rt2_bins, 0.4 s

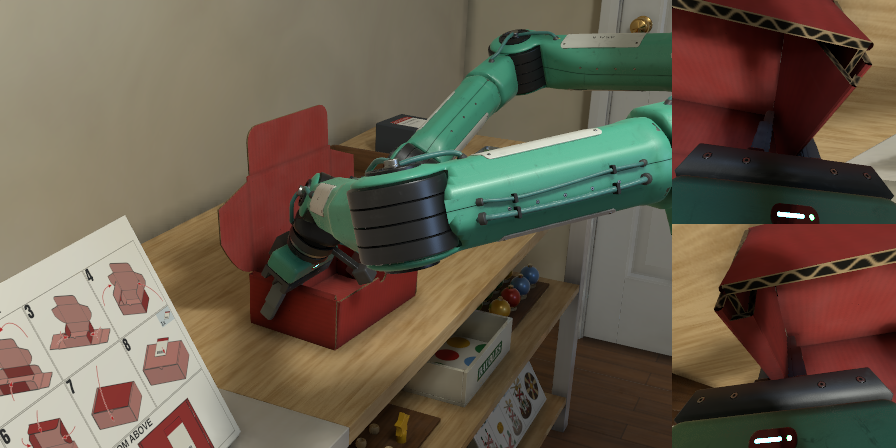R 627 15 25, 46 -6 -89, 14 99 0, 10. L 661 234 36, 46 -8 -88, 14 99 -2, 27. Base. Camera 19 1403 664, 40 -85 -35, -90 -43 2

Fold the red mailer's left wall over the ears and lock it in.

0 128 128 128 128 128 128 234 130 135 129 132 127 128 225 128 128 128
